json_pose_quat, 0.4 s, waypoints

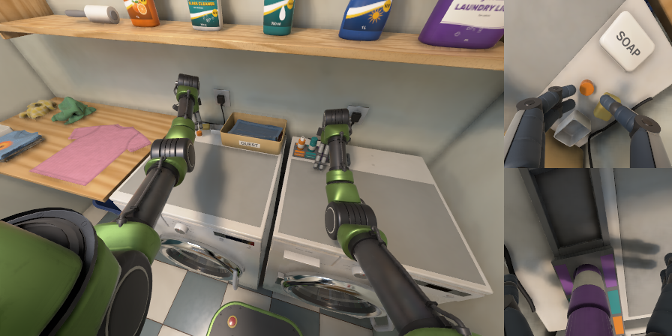R 797 -115 11, 0 0 -100, -99 13 0, 126, tips 0 -103 127, 12 102 129, -12 102 129. L 799 502 59, 0 0 -100, 76 65 -1, 35, tips 0 26 146, 12 -26 147, -12 -25 146. Base. Camera 113 23 583, 66 18 -73, 27 -96 0
{"right": {"position": [0.797, -0.115, 0.011], "rotation": [0.001, 0.658, -0.753, 0.002], "gripper": 0.126, "thumb": [0.000, -0.103, 0.127], "index": [0.012, 0.102, 0.129], "middle": [-0.012, 0.102, 0.129]}, "left": {"position": [0.799, 0.502, 0.059], "rotation": [0.001, -0.419, -0.908, 0.003], "gripper": 0.035, "thumb": [0.000, 0.026, 0.146], "index": [0.012, -0.026, 0.147], "middle": [-0.012, -0.025, 0.146]}, "base": [0.000, 0.000, 0.000]}

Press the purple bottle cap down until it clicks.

{"right": {"position": [0.798, -0.117, 0.007], "rotation": [0.001, 0.656, -0.754, 0.001]}, "left": {"position": [0.800, 0.502, 0.059], "rotation": [0.003, -0.423, -0.906, 0.004]}, "base": [0.000, 0.001, 0.000]}
